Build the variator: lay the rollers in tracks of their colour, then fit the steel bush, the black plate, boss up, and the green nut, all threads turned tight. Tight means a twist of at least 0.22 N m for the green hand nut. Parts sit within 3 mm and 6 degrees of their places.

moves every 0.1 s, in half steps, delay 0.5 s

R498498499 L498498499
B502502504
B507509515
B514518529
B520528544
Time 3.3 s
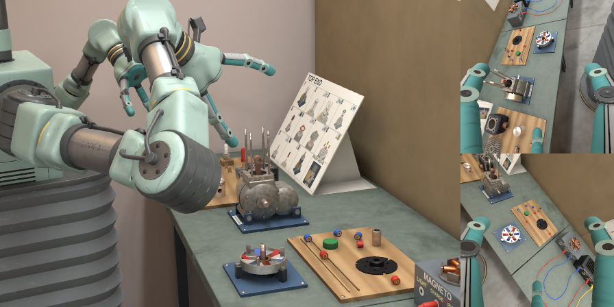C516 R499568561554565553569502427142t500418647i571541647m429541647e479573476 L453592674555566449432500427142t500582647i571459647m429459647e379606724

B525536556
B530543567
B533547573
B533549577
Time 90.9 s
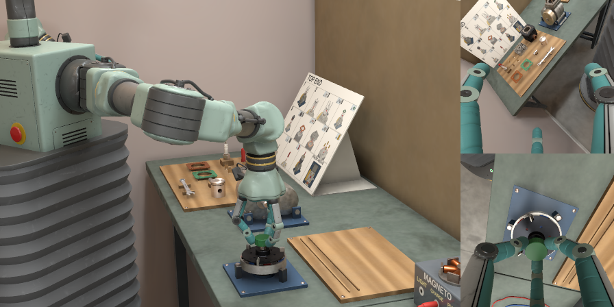C516 R512647595500600500600500505027t500477646i517510646m481511646e474568539 L398592756573566484479499402142t500582647i571459647m429459647e309606761

hold
hold
R499500498500546500500t500512495i485492493m515492493e499516498
R499500496500592500500
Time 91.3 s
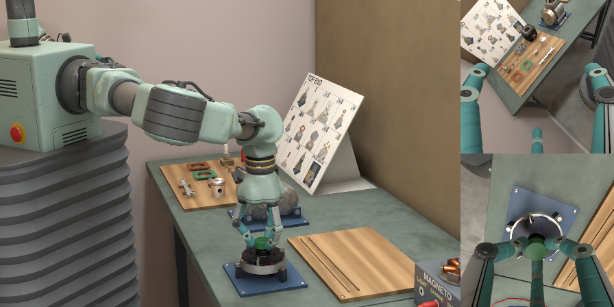C516 R512648595500600500600500505027t500477646i517510646m481511646e475568539 L398592756573566484479499402142t500582647i571459647m429459647e309606761

R499500496500634500500e491540496
R499502496500650500500e491548498
R499500496500656500500e486554496
R497500497500658500500
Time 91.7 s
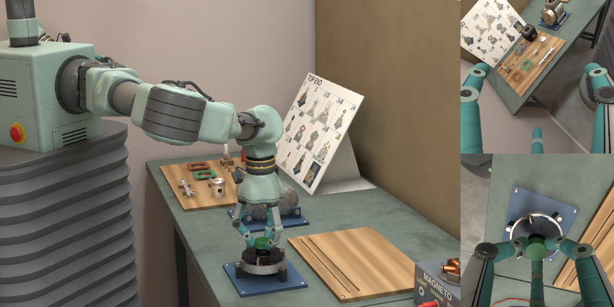C516 R512648595500600500600500504027t500478646i517510646m481511646e475568539 L398592756573566484479499402142t500582647i571459647m429459647e309606761

R497500497500660500500e488560501
R497500497500660500500i484492492m514490492
R497500497500658500500e489562505
R496500499500658500500
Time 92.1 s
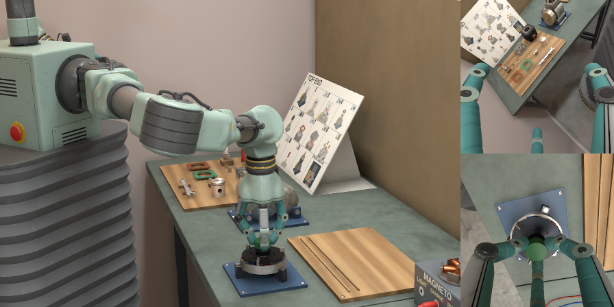C516 R512648595500600500582500443027t500478646i518510646m482511646e473573539 L398592756573566484479499402142t500582647i571459647m429459647e309606761

R496500499501658502500e490564509
R496500499501658502500
R496500499501658502500
R496500501500658500500e496534507
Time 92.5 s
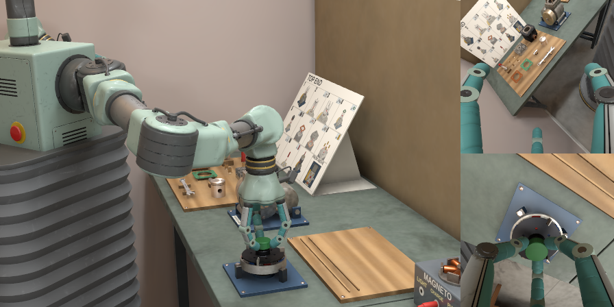C516 R512649595500600500513500401027t500478646i518510646m482511646e471581538 L398592756573566484479499402142t500582647i571459647m429459647e309606761

R496500501500658500500e500518506
R496500501500658500500e499510502
R498500501500658500500e504506505
R498500501500658500500i484493493e502502501
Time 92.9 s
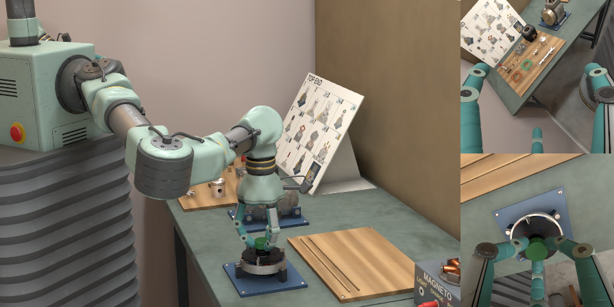C516 R511649595500600500435500424027t500478646i518510646m481511646e469590539 L398592756573566484479499402142t500582647i571459647m429459647e309606761

R498500501500658500500e502502501
R498500501500658500500e502502501
R500500500500658500500e502500501
R500500500502658499500e502496501
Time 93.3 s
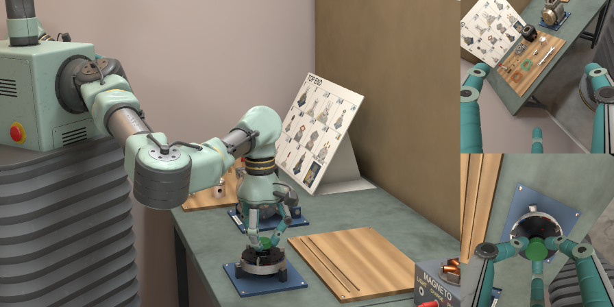C516 R511649595500600500400500497027t500478646i518510646m482511646e468594540 L398592756573566484479499402142t500582647i571459647m429459647e309606761

R500500500502658499500e501500502
R500500500502658499500e500500500
R499498498500658500500
R499500498500652500500
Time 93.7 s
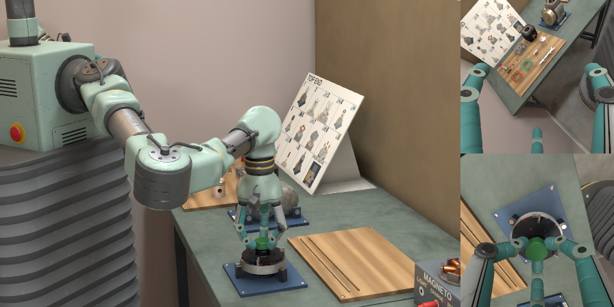C516 R511649595500600500431500572027t500478646i518510646m482511646e468595540 L398592756573566484479499402142t500582647i571459647m429459647e309606761

R499500498500612500500
R499498498500566500500
hold
hold
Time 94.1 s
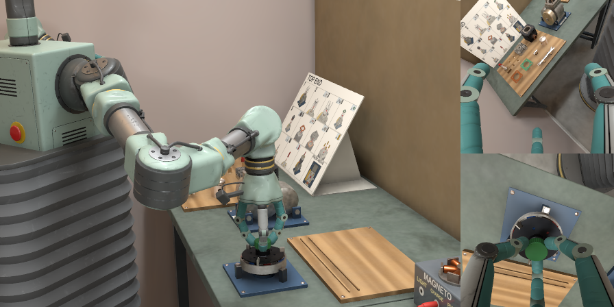C516 R511649595500600500507500600027t500478646i518510646m481511646e468595540 L398592756573566484479500402142t500582647i571459647m429459647e309606761

hold
Ri483493492
Rt500509496i487495494m511492494
R499500498499494498500t500503499i496498499m504497499
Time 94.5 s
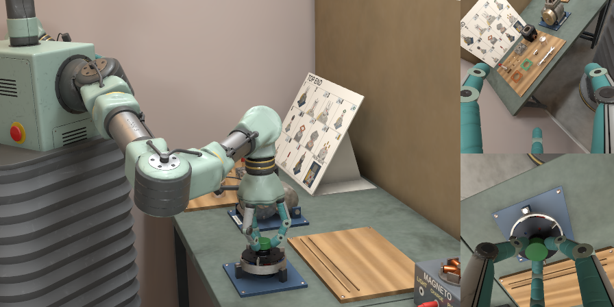C516 R511649595500600500561500580027t500478646i518510646m481511646e468598541 L398592756573566484479499402142t500582647i571459647m429459647e309606761

R499500498499480498500t500499500i501500500m499500500
R499500498499442498500t500498500i502501500m498501500
R499500498500400500500t500497500i503501500m497502500
R499498498500368500500t500496500i503501500m497502500e509448489
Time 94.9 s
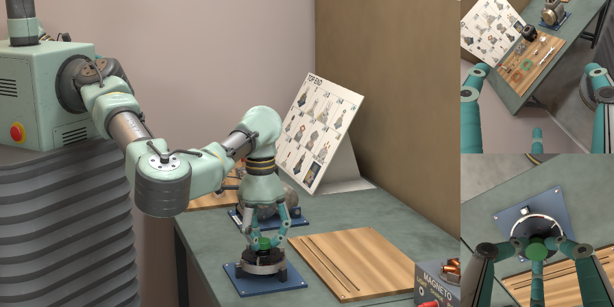C516 R511649595500600500562500578027t500478646i517510646m481511646e468598541 L398592756573566484479499402142t500582647i571459647m429459647e309606761

R498498499501352502500t500497500i503501500
R498496501500346500500t500499500
R498498499500344500500e515440496
R498498501502342499500t500499500i502501500
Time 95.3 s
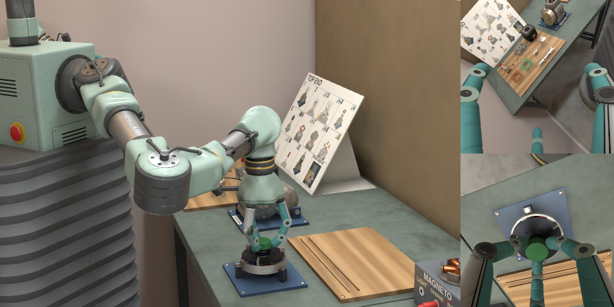C516 R511649595501600500550500587031t500476646i519512647m479512646e468597540 L398592756573566484479500402142t500582647i571459647m429459647e309606761

R498498501500342500500m499501500e514446498
R499498498500342500500i502501500
R499496498500344500500e515448502
R498498499500344500500
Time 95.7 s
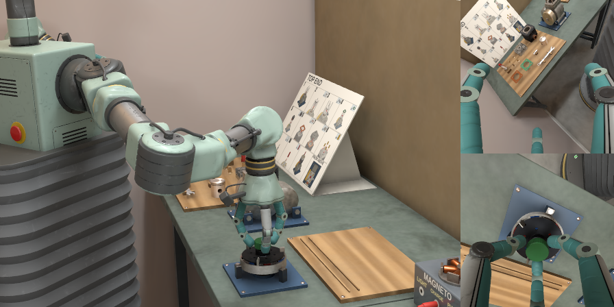C516 R511649595500600500475500597037t500473646i522513647m477513646e469588539 L398592756573566484479500402142t500582647i571459647m429459647e309606761

R498498499501344502500e518450505
R498498501500342500500
R500496500500342500500e517458510
R498498499500342500500
